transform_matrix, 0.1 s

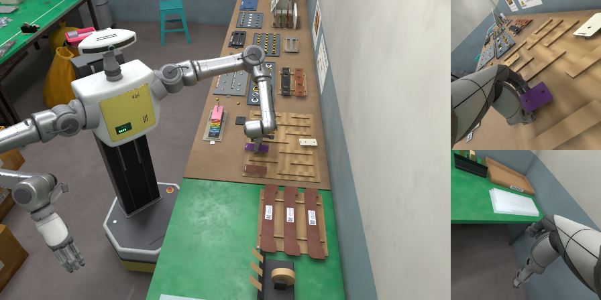R 518 -427 190, 0 0 -100, 100 0 0, 104, tips 9 -10 133, 25 112 135, 7 113 135, -11 113 131. L 396 501 16, 0 0 -100, 64 -77 0, 49, tips 13 -17 134, 26 -81 136, 7 -82 136, -11 -44 71. Base. Camera 1272 -376 1139, -58 45 -68, 62 78 -2
right matrix: -0.001 1.000 -0.003 0.518 1.000 0.001 0.001 -0.427 0.001 -0.003 -1.000 0.190; gripper: 0.104; thumb: 0.009 -0.010 0.133; index: 0.025 0.112 0.135; middle: 0.007 0.113 0.135; ring: -0.011 0.113 0.131
left matrix: 0.765 0.644 -0.002 0.396 0.644 -0.765 0.004 0.501 0.000 -0.004 -1.000 0.016; gripper: 0.049; thumb: 0.013 -0.017 0.134; index: 0.026 -0.081 0.136; middle: 0.007 -0.082 0.136; ring: -0.011 -0.044 0.071
base: 0.000 0.000 0.000

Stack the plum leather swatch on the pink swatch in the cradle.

right matrix: -0.001 1.000 -0.002 0.518 1.000 0.001 0.001 -0.427 0.001 -0.002 -1.000 0.190
left matrix: 0.765 0.644 -0.002 0.396 0.644 -0.765 0.003 0.502 0.000 -0.003 -1.000 0.017; gripper: 0.031; thumb: 0.014 -0.030 0.132; index: 0.025 -0.076 0.135; middle: 0.007 -0.076 0.134; ring: -0.011 -0.044 0.068
